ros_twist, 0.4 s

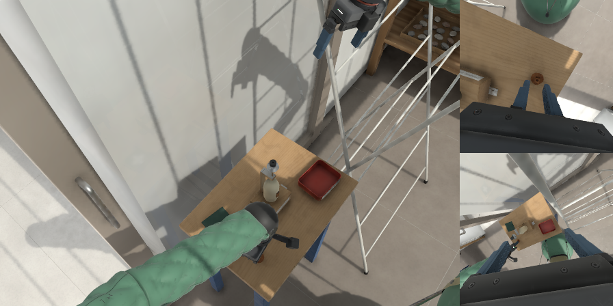R 662 -179 458, 14 22 -97, -14 -96 -24, 110. L 524 188 55, 0 -1 -100, -31 95 -1, 27. Camera 266 428 1100, 45 -31 -84, -64 -77 -6

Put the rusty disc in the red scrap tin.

right_twist: {linear: {x: 0.001, y: -0.001, z: -0.001}, angular: {x: 0.00, y: 0.00, z: 0.00}}
right_gripper: {position: 0.110}
left_twist: {linear: {x: 0.001, y: 0.005, z: -0.058}, angular: {x: 0.03, y: -0.01, z: -0.02}}
left_gripper: {position: 0.027}
